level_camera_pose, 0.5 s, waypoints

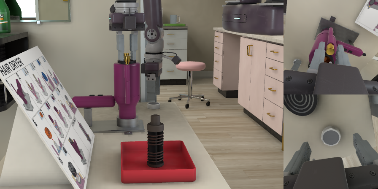R 43 308 1525, 0 100 1, 19 0 98, 94. L -43 131 1215, 0 100 0, -97 0 -26, 26. Base. Camera 361, 0 20 98, 100 0 0
R511577631500600501519500598094 L489533554500600500403500474026 B500500500

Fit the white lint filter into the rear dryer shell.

L489533554500600500404500474000
